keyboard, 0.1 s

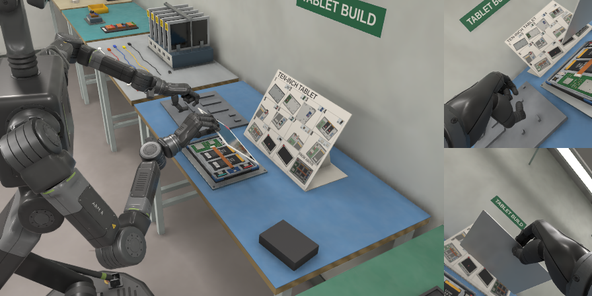R -24 674 1156, 83 35 44, 22 -92 32, 0, tips 16 42 123, 21 55 125, 4 52 125, -13 49 121, -28 51 110. L -115 776 1478, 46 88 6, -87 47 -13, 7, tips 17 -31 106, 18 -63 108, 6 -43 74, -10 -40 66, -21 -39 59. Base. Camera 878, 0 55 84, 100 -1 0

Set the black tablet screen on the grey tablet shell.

R> a7 w18
